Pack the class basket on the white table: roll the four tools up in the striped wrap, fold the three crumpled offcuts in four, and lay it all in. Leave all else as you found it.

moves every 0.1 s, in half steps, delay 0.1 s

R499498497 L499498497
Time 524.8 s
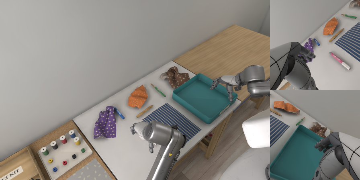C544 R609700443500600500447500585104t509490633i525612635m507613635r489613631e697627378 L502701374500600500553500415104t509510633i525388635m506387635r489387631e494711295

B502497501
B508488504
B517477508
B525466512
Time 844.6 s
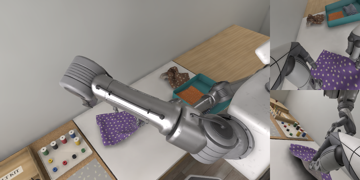C544 R496714406462592506409462516000t517543636i518555636m507548567r489546560e611696446 L470703427506596473450479416018t515473634i516425636m507453580r489457571e462589361

R520492488518484496500t503522492 L540512524488524508500e530512565
R520492488515486497500t503522492 L543516524487522510500e535512566
R520492485514486498500t503522492 L545518523487522510500e538516568
R520494485516486500500t503522492 L545518523488524511500e539518564
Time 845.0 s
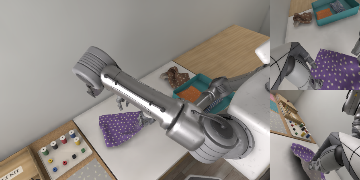C544 R499713404463592512407462503000t517543636i518555636m507548567r489546560e610692450 L476706431496593464439469427018t515473634i516425636m507453580r489457571e469590374

R520494488517486498500t503522492 L545518523488524511500e542520564
R520494488517484498500t503522492 L545520523488522511500e543524562
R518494486516484500500t503522492 L547520524488522511500e544526558
R518494486516486500500t503522492 L547520522490522510500e543530555
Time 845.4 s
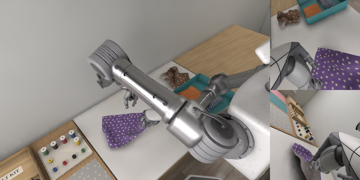C544 R503712402462590520408463489000t517543636i518555636m507548567r489546560e610689454 L485710436482589458431458441018t515473634i516425636m507453580r489457571e478594386

R518494486517486498500t503522492 L547520522490522510500e544530550
R520494488515486497500t503522492 L545520520488522511500e541540548
R518494486514486498500t503522492 L542518521488522511500e539540541
R517494488514488498500t503522492 L539516518490520510500e535540536
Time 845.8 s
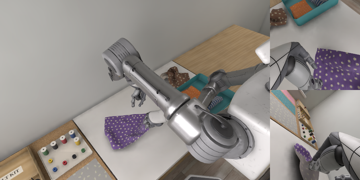C544 R507711400460588526409466475000t517543636i518555636m507548567r489546560e609686457 L494714441468583455426448457018t515473634i516425636m507453580r489457571e487600396

R513496490511490499500t503522492 L530512514492516507500e529534528
R509498492506494499500t503522492 L518508506496510505500e516524515
R504498495503496500500t503522492 L510502503e508516509
Rt503522492 Le502512504
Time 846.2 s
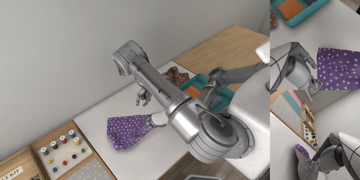C544 R509711398459586529411469467000t517543636i518555636m507548567r489546560e608684458 L499717444460579455425443467018t515473634i516425636m507453580r489457571e491604400

Rt503522492 L501498498500500500500
Rt503522492
Rt503522492
Rt503522492
Rt503522492
R500500497t503522492 L499500494
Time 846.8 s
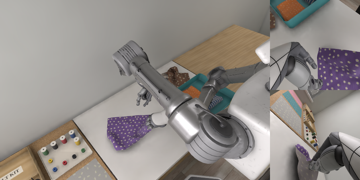C544 R509711398459586529411469467000t517543636i518555636m507548567r489546560e608684458 L499717444460579454425443467018t515473634i516425636m507453580r489457571e491604400

Rt503522492
Rt503522492
Rt503522492
Rt503522492
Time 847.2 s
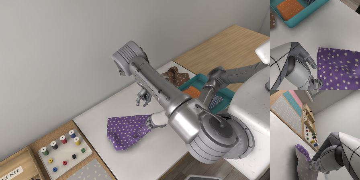C544 R508711398459586529411469467000t517543636i518555636m507548567r489546560e608684458 L499717444460579454425443467018t515473634i516425636m507453580r489457571e491604399

Rt503522492 Lt500499500i500501500
Rt503522492 L505498497500504500500e497512500
Rt503522492 L511500496500506500500e497514500
Rt503522492 L522504492502512501500i500501500e500512503
Rt503522492 L533506490502520501500e500516503
Rt503522492 L541508487502526504500e505516507
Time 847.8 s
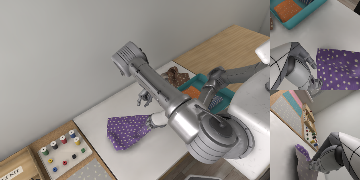C544 R508711398459586529411469467000t517543636i518555636m507548567r489546560e608684458 L503718443455580459422443474017t515472635i516426636m507453580r489457571e490605399

Rt503522492 L545510485502528504500e508512506
Rt503522492 L547510486502528501500e511512509
Rt503522492 L548512484502528501500e508516506
R501498498t503522492 L548512484502528501500e509518507
